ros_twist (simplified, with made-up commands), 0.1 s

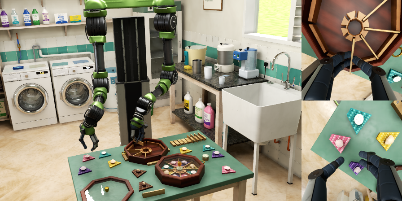R 431 -329 921, 0 0 -100, 54 84 0, 35, tips 0 -27 145, 12 25 147, -12 25 147. L 345 -33 889, 0 0 -100, 55 -83 0, 0, tips 0 8 145, 12 -7 147, -12 -8 146. Base. Camera 2063 -218 1747, -93 15 -33, 17 98 -4

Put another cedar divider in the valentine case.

right_twist: {linear: {x: 0.000, y: 0.000, z: 0.000}, angular: {x: 0.00, y: 0.00, z: 0.00}}
right_gripper: {position: 0.036}
right_thumb: {thumb_x: 0.000, thumb_y: 0.000, thumb_z: 0.000}
right_index: {index_x: 0.000, index_y: 0.000, index_z: 0.000}
right_middle: {middle_x: 0.000, middle_y: 0.000, middle_z: 0.000}
left_twist: {linear: {x: -0.006, y: 0.001, z: -0.041}, angular: {x: 0.00, y: 0.00, z: 0.00}}
left_gripper: {position: 0.000}
left_thumb: {thumb_x: 0.000, thumb_y: 0.000, thumb_z: 0.000}
left_index: {index_x: 0.000, index_y: 0.000, index_z: 0.000}
left_middle: {middle_x: 0.000, middle_y: 0.000, middle_z: 0.000}
cmd_vel: {linear: {x: 0.000, y: 0.000}, angular: {z: 0.00}}
